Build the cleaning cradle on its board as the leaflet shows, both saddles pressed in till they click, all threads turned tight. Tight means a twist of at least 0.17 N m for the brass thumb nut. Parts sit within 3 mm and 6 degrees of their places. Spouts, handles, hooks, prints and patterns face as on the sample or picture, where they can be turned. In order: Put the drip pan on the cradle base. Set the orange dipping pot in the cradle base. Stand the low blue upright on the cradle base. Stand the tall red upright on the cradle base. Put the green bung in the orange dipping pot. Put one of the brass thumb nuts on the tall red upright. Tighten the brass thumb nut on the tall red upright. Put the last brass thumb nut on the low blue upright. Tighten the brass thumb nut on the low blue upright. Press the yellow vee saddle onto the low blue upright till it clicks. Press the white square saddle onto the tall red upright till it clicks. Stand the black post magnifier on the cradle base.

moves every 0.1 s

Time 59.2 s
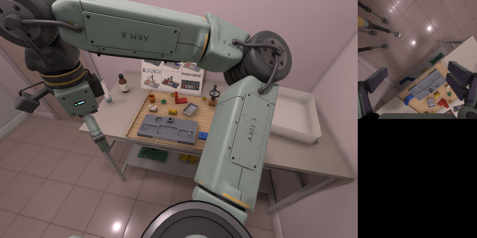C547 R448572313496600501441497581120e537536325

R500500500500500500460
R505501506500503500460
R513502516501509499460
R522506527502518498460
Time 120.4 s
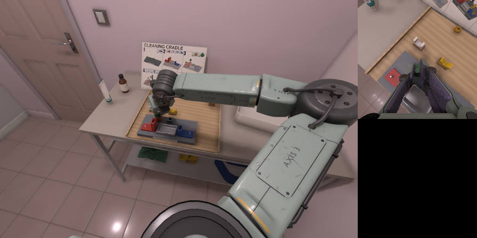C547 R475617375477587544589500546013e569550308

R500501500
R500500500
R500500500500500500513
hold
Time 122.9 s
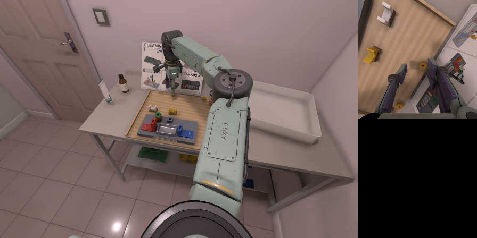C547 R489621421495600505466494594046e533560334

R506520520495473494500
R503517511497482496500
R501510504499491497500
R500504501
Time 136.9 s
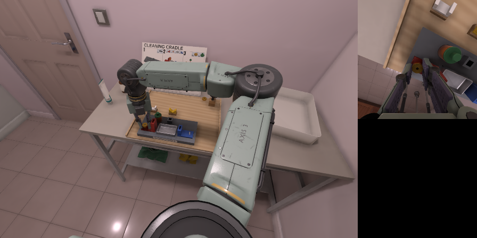C547 R462625364500600500597500524023e544554328

R499500502500527501500
R499500502500519501500
R499500502500519501500
R499500502500519501500
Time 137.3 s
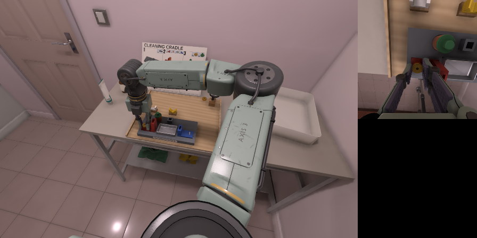C547 R462625364500600500599500485023e544552328

R499500502501521501500
R499500502501534500500
R499500502500548500500
R499500502500555501500
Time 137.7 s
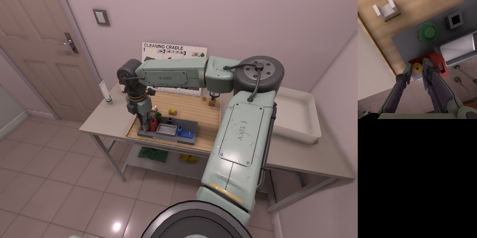C547 R461625364500600500582500442023e543549328

R500500502501554501500e500492497
R500500502501547500500
R500500502500532500505
R500500501500496500500
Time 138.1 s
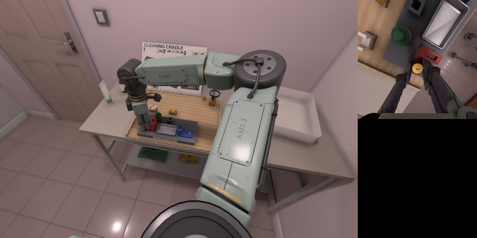C547 R461625364500600500530500405026e542545327

R500500501501463500500
R500500500501447500500
R500500500500444500500
R500501500500443500500
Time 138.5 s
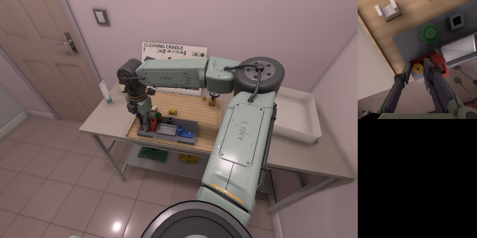C547 R461625364500600500588500452028e543549328

R500500500500444500500
R500500499500444500500
R500500500500443500500
R500500500500443500500
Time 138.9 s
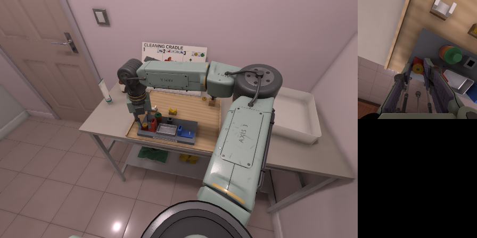C547 R461625364500600500595500532028e544554328

R500500500501443500500
R500500499501443500500
R500500499500443500500
R500500500500443499500
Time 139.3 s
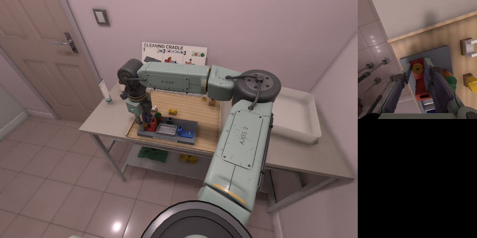C547 R461625364500600500539500592028e545557329

R500500500500444499500
R500500500500444500500
R501500500500443500500
R501500500500444500500
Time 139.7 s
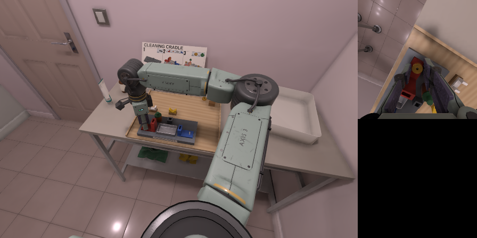C547 R462625364500600500458500591028e545561329

R500500500500443500500
R500500501500444500500
R500500500500444500500
R500500500500443500500e500508501
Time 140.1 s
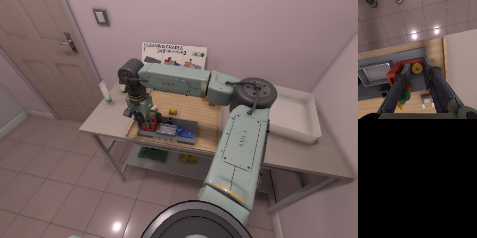C547 R462625364499600500405500530028e545563329

R500500500501444500500
R500500501501443500500
R500500500500446499500
R499500500500455499500
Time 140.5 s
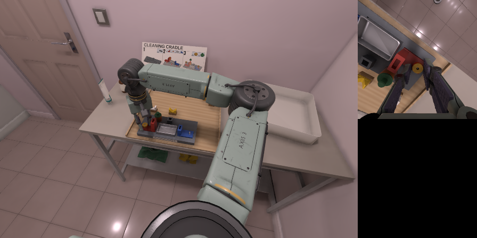C547 R462625364500600500413500452028e545566330

R499500500500466500500
R500500500500481500500
R501500500500494500500
hold
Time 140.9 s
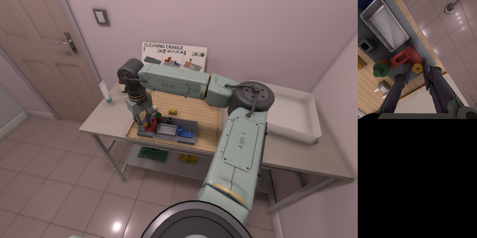C547 R461625364500600500426500432028e545566330

hold
R500500500500523500493
R500500500500546500500
R500500500500557500500e500499500
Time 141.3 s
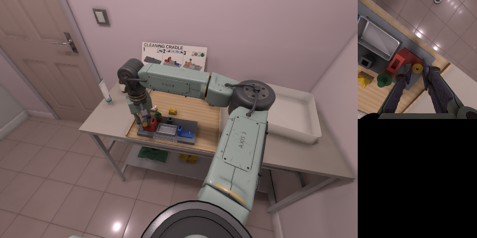C547 R462625364500600500405500469023e545565330

R500500500500557500500
R500500500500557500500
R500500500500557500497
R500500500500557501497
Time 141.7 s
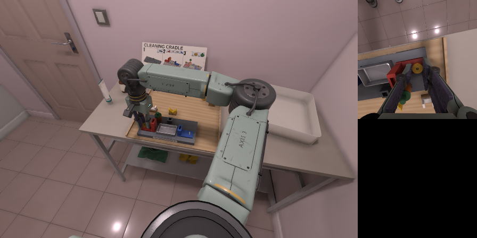C547 R462625364500600500413500550023e545564330

R500500500500557501500
R499500500500557500500
R499500500500557500500
R499500500500556500500
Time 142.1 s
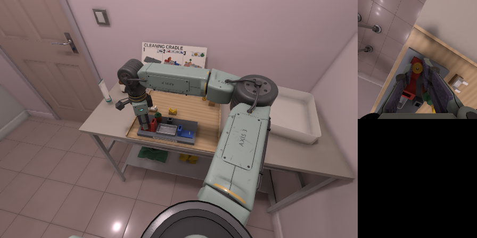C547 R462625364500600500469500595023e545561329

R499500500500557500500
R499500500500556501500
R499500500500556501500
R499500500500557500500
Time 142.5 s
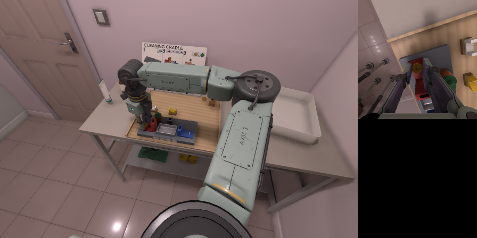C547 R462625364500600500549500587023e545558329

R499500501500557500500
R499500501500556500500
R499500501500557501500e499494499
R499500501500557501500
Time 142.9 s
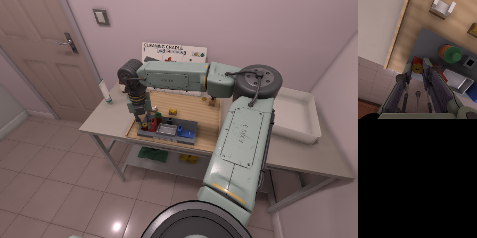C547 R461625364500600500599500512023e544554328

R499500501500556500500
R499500501500557500500
R499500501500557500500
R499500501500556500500
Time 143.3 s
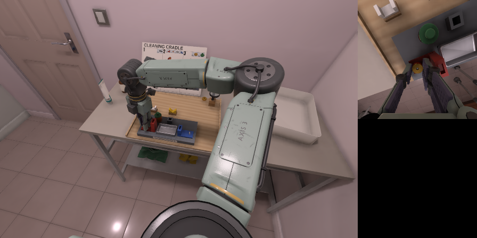C547 R461625364500600500575500434023e543550328

R499500501501555500500
R500500501501546500500
R500500501500531500505
R499500501500496500500
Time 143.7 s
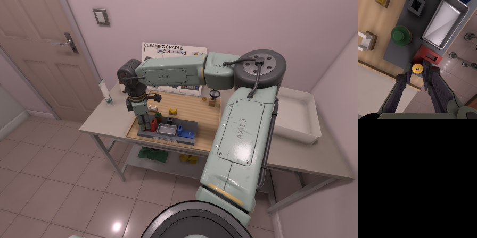C547 R461625364500600500531500405025e542545327

R499500501500463500500e504512502
R500500500500447500500
R501500500500444500500
R500500499500443500500
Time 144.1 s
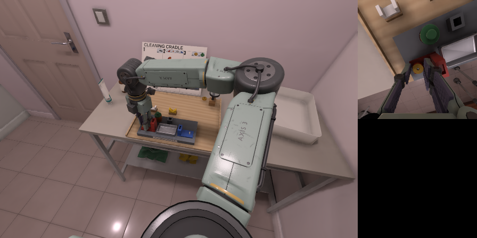C547 R461624364500600500588500453028e543550328

R500500499500444500500
R500500500500444500500
R500500500500444500500
R500500500500444500500
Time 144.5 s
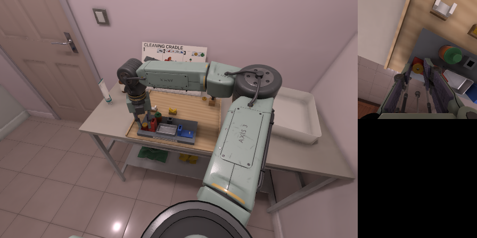C547 R461625364500600500597500523028e544554328

R500500500501443500500
R500500500500444500500
R500500499500444500500
R500500500500443500500
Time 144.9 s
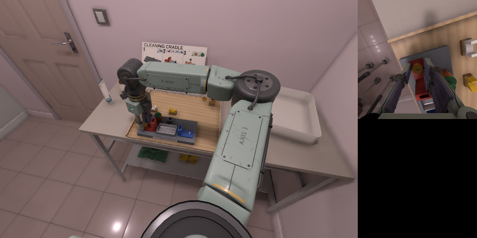C547 R461624364500600500539500592028e545558329

R500500500500444500500
R500500500500444500500
R501500500500443500500
R501500500501444500500
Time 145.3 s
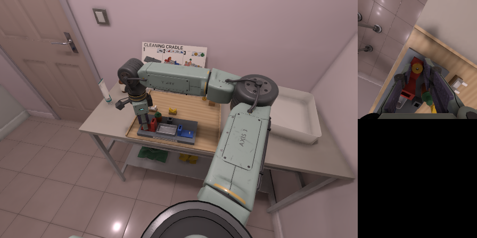C547 R462624364499600500458500591028e545561329

R500500500501444500500
R500500500500443499500
R500500500500444499500
R500500500500443500500
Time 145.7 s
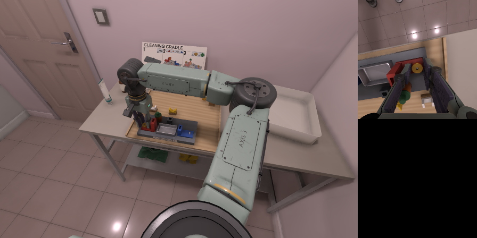C547 R462624364500600500408500540028e545563329

R500500500500443500500
R500500501500443500500
R500500501500445500500
R500500500500455500500
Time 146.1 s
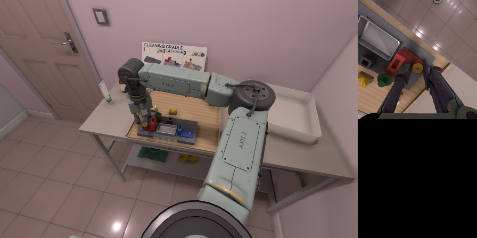C547 R462624364500600500412500452028e545565330

R500500500500466500500
R500500500500480500500
hold
hold
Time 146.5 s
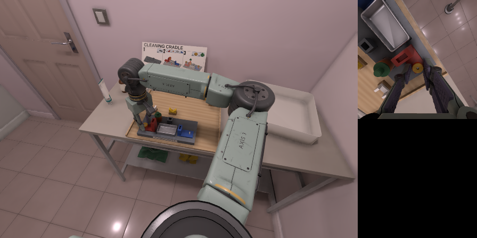C547 R462624364500600500427500432028e545566330

hold
R500500500500523500492e501503500
R500500500500546500500
R500501499500555500500
